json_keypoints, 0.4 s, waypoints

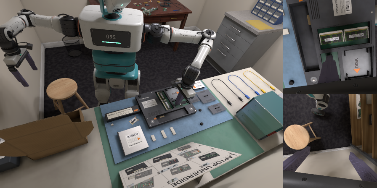R 230 -481 977, 1 0 -100, 100 9 1, 128. L 322 419 909, 0 0 -100, -93 -37 0, 0. Base. Camera 851 117 1631, -63 8 -77, 0 100 9
{"right": {"points": [229.2, -481.2, 1096.6, 156.2, -487.7, 976.2, 303.5, -474.1, 977.0]}, "left": {"points": [321.8, 418.4, 1029.0, 312.7, 415.1, 908.9, 331.3, 422.4, 909.0]}, "base": [0.0, 0.0, 0.000]}

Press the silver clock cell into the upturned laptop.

{"right": {"points": [229.8, -480.5, 1096.8, 156.6, -487.1, 976.5, 304.0, -473.5, 977.1]}, "left": {"points": [322.1, 418.6, 1017.8, 312.7, 415.1, 897.8, 331.3, 422.4, 897.8]}}
